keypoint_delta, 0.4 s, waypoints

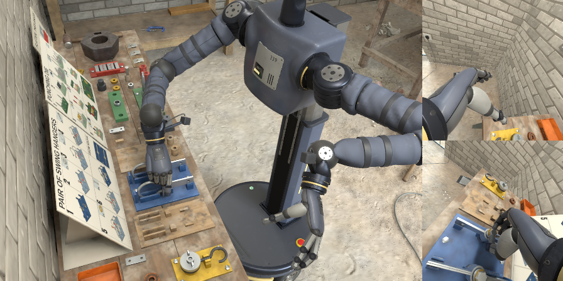R -115 966 819, -1 100 1, 26 1 -96, 4, tips 18 32 106, 18 60 107, 7 43 70, -10 40 62, -21 40 55. L 182 777 488, -73 61 -31, -49 -15 86, 96, tips 15 12 123, 21 -106 124, 4 -106 125, -13 -107 122, -28 -104 102. Base. Camera 1025, 2 69 72, 100 -3 0

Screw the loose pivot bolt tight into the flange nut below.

R498500502518500493484499507t501506498i501493497m500500496r500501496l500500497 L500500500 B501500500
